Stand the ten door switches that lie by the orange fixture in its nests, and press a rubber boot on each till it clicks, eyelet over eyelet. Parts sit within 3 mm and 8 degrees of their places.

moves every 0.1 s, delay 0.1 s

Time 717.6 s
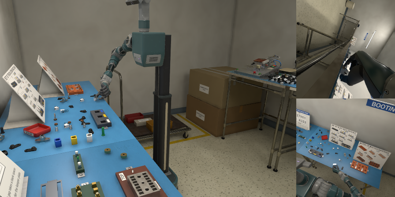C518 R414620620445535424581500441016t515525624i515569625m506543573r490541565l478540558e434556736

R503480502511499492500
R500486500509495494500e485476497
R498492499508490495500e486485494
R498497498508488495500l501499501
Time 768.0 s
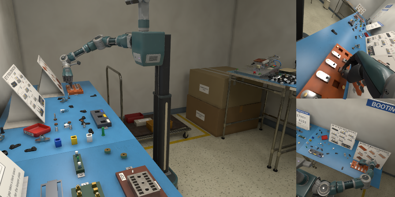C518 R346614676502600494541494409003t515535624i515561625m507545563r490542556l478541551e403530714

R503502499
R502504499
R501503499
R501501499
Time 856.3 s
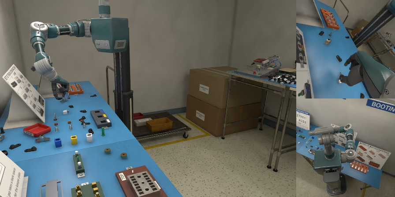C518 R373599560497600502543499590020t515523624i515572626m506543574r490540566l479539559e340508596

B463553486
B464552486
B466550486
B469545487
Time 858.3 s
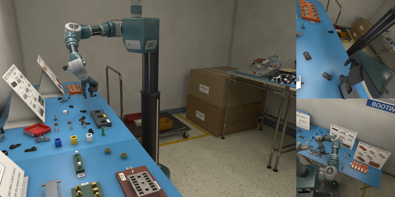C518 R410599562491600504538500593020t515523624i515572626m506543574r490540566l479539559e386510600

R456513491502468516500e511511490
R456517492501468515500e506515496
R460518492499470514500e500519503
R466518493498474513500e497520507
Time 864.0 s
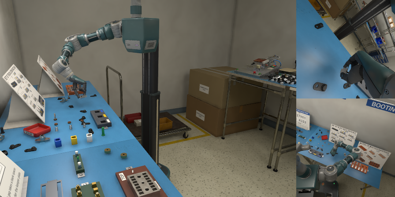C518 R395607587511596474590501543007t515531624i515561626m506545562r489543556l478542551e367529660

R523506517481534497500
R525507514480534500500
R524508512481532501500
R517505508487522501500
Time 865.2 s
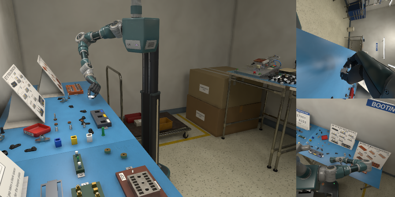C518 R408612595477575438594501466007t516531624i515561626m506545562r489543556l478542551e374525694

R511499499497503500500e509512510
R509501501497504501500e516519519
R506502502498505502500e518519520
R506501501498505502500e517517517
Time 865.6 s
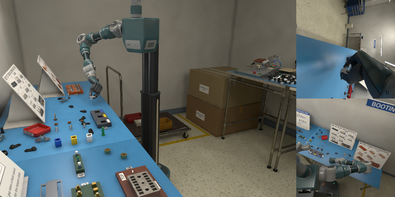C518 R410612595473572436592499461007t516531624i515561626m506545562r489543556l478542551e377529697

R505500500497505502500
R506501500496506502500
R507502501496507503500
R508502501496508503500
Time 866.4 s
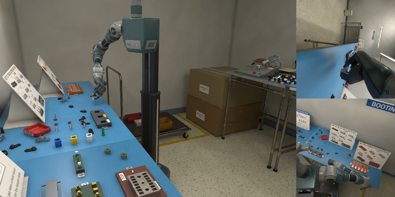C518 R413613596456564437582500443007t516531624i515561626m506545562r489543556l478542551e401549713

R507503501495508504500
R510504500494512505500
R512506499493516507500
R514507500493518508500
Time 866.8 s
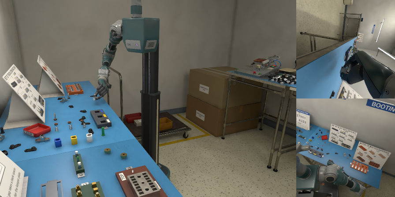C518 R415614597444556439574500433007t516531624i515561626m506545562r489543556l478542551e423559718

R512506501494516508500
R508507500495512507500t501515496i503484495r500501500
R503511499
R500512498
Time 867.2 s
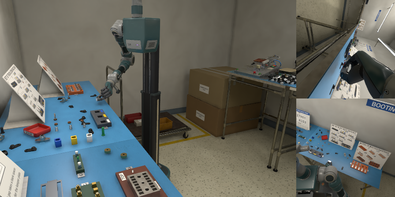C518 R420617598426545449557500418007t515531624i515561626m506545562r489543556l478542551e460566715

R499507498500500500500
R501503499
hold
hold
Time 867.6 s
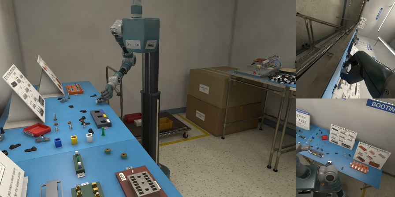C518 R419620598425543450556500417008t515530625i516561626m506545562r490543556l478542551e462567714

hold
hold
R500501498
R500501497
hold
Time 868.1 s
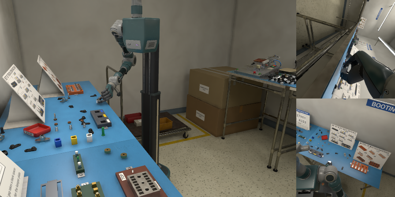C518 R420620598425543450556500417008t515530625i516561626m506545562r490543556l478542551e462567714

hold
R500500499
hold
R500502499500500499500
R500504499499500499500
R500505499498500499500
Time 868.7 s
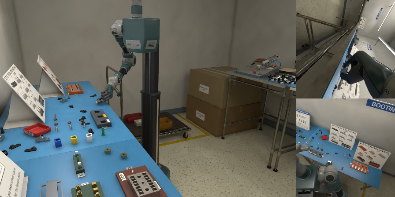C518 R419620597426544450556500417008t515530625i516561626m506545562r490543556l478542551e461567714

R501505499
R501504499
R501500499
hold
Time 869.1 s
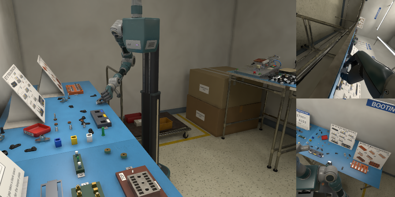C518 R419622597426543449556497417007t514530624i516561626m506545562r490543556l478542551e460568714

hold
hold
hold
hold
Rt503514496i502486495
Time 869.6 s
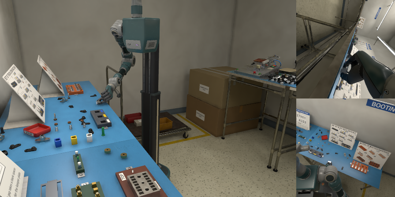C518 R420622597426544449556498417007t515530624i516561626m506545562r490543556l478542551e460568714

Rt501506498i500494498
Rt499500500i500501500
Rt500499500
Rt500498500i500501500
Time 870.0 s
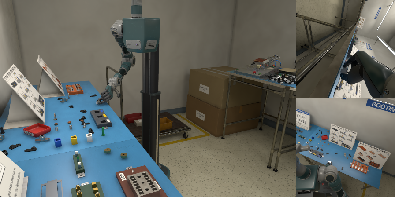C518 R420622597426544449556498417010t514529625i516563626m506545562r490543556l478542551e460568714

R500500499t500498500i500502500
Rt500496500i500504500
Rt500495500i499507500m500499505r500498503l501498502
Rt500498500i499505499m500499506r500499503l500499503
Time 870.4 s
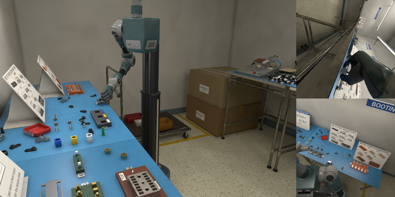C518 R419622597426544449556498417014t514526625i516566626m506545562r490543556l478542551e460568714

Ri499502499m500500506r500498506l501498506
Rm500500503r500499504
R507499503501500500500m500500502l500500503
R515496509502500501500m500500502r500500502l500500502
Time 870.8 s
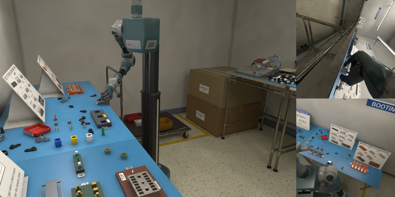C518 R420622597426544449556498417017t514525625i515569625m506544569r490541562l478539557e460568714

R516486510506500496500m500500502r500500502
R511475506510500488500m500500502r500500502e528490502
R506476502509500487500m500500502r500500502l501500501
R504488500m500500502
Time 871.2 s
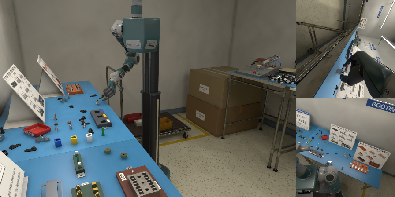C518 R425615601431556454556500417017t514525625i515569625m506543571r490541564l478539559e468564716

Rm500500502
Rm500500502
R500500498500500500500
R505497488501492499500e486507497
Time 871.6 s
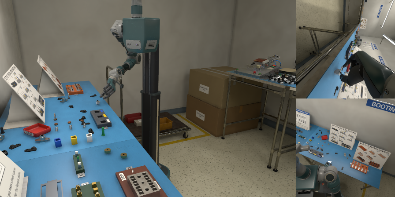C518 R425614601433559455556500417017t514525625i515569625m507543574r490541565l479539559e471563715

R512493473501482499500e462517494
R513488466502472497500e429523491
R511485467505466495500e403521484
R504482476509463494500
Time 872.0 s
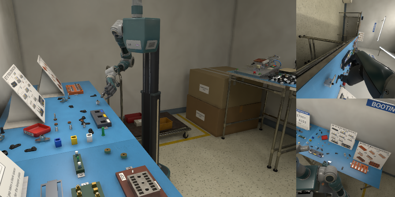C518 R431610590450561439577500437017t514525625i515569625m507543574r490541565l479539559e457569713

R498480488514463494500
R490479501518465494500
R485479511521467495500
R480481519524468498500e430477462
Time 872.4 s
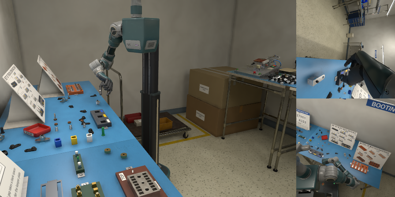C518 R430602587489577438598501483017t514525625i515569625m507543574r490541565l479539559e416571700

R477484525526470500500
R475492525528472503500
R477501521528473506500
R484512509525474508500e477495448
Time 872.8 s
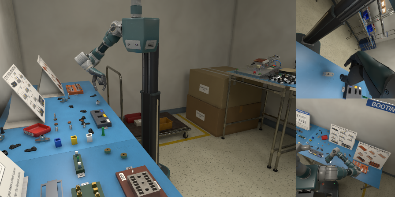C518 R421598598508595469597501526017t514525625i515569625m507543574r490541565l479539559e392563684

R491522497522477508500e482495445
R497525489516482507500e487494450
R501522486510488506500e492494461
R502516490505494504500e495495476
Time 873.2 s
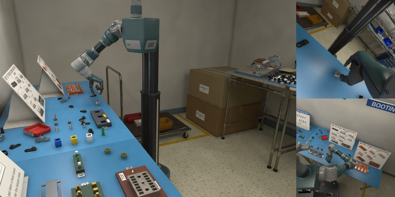C518 R417607597503600497584499554017t514525625i515569625m507543574r490541565l479539559e385561663

R502511496e496495490
R501507500e496495498
Re496495500
R502501500
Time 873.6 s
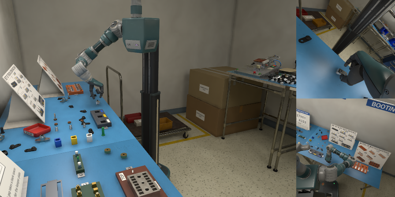C518 R417612596500600500582500557017t514525625i515569625m507543574r490541565l479539559e383558656

hold
hold
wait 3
R502499501
hold
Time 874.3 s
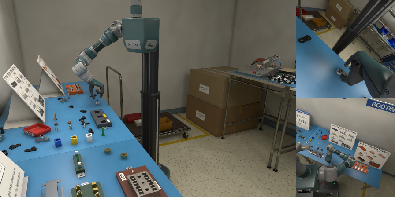C518 R417612596500600500583500556017t514525625i515569625m507543574r490541565l479539559e382558656

hold
hold
R502509500500498500500
R503517500500497500500
R503517500500497500500
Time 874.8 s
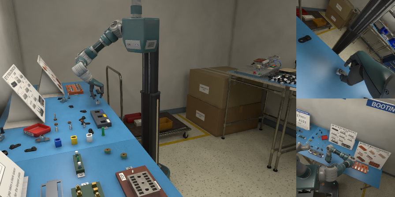C518 R417613596500600500582500557017t514525625i515569625m507543574r490541565l479539559e383558656

R502510500
R501505500
hold
hold
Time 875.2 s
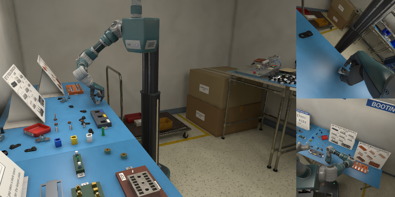C518 R418618596500600500581500559017t514525625i515569625m507543574r490541565l479539559e384560655

hold
Rt501506500i500495500
hold
Rt500506500i500495500
Rt500505500i500495500
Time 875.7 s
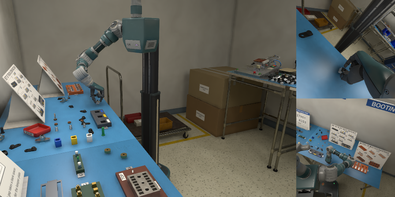C518 R418618596500600500581500559010t515530625i515565625m507543574r490541565l479539559e384560655

Rt500505500i501495500
Rt500505500i501495500
Rt500501499i500498499
Rt500506498i500493498m500500499l500500499
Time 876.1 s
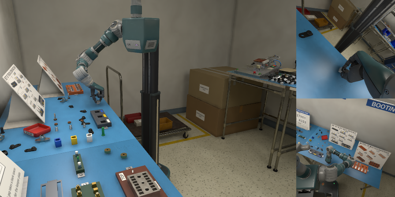C518 R418618596500600500581500559004t515533625i516562626m507543574r490541565l479539559e384560655

Rt501512496i502489496m500500497r500500497l500500497
Rt501515495i502486495l501500497
R501493501m500500497r500500497
R501481501500501501500m500500497r500500497l501501498
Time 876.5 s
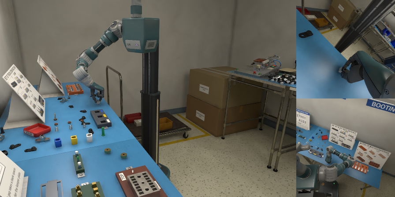C518 R418618596500600500581500559003t515534624i516560625m507544571r490541563l479539557e384560655

R500475502500507501500m500500497l501500498
R497478506500517500500m500500497r500500497l500500498
R494484510500526500500m500500497r500501497l500500498
R490488513499533500500
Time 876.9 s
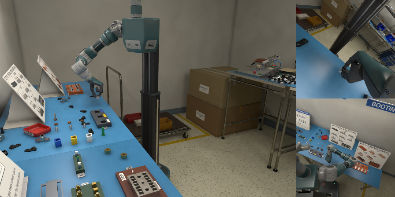C518 R416609597500600500589500545003t515535624i516560625m507544568r490541560l479540554e382557659

R489489517499537500500m500500497r500501497l500501498
R487490520500538500500
R483491523500537500500
R479493528499537500500t502514496m500501498r500501499l500501499
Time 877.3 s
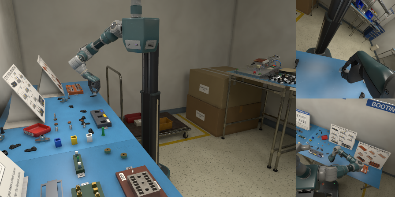C518 R410605605499600500600501494003t515535624i516560625m507544565r490542557l478541552e380550679

R473494535499537500500
R467495543499535500500
R463496548499531500500
R461498549499526500500
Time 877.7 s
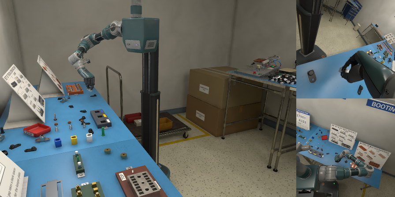C518 R398602621500600500583500445003t515535624i516560625m507545563r490542556l478541551e381529704

R460500549500522500500
R459501550500518500500
R458501550500515501500
R458502550500513501500
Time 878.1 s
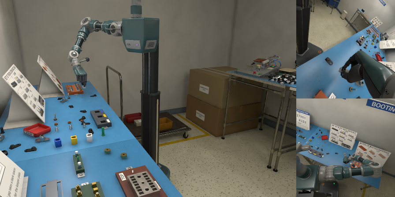C518 R380603642500600500563500423003t515535624i516560625m507545563r490542556l478541551e382497711

R460503551500511500500
R461503551500509500500
R461504550500508500500
R461505549500507500500
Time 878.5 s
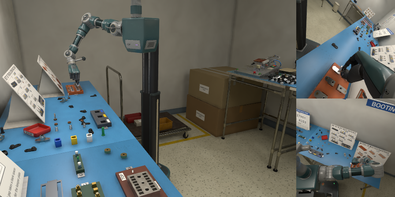C518 R362604663499600500551500414003t515535624i516560625m507545563r490542556l478541551e384489712

R463505546500506500500
R467505542500506500500
R474506534500505500500
R482506524501503501500
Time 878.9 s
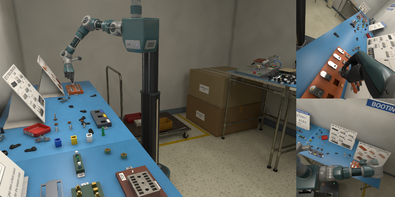C518 R347606682500600499542499409003t515535624i516560625m507545563r490542556l478541551e384494713

R490506514
R496507506
R500508501500500500500
hold
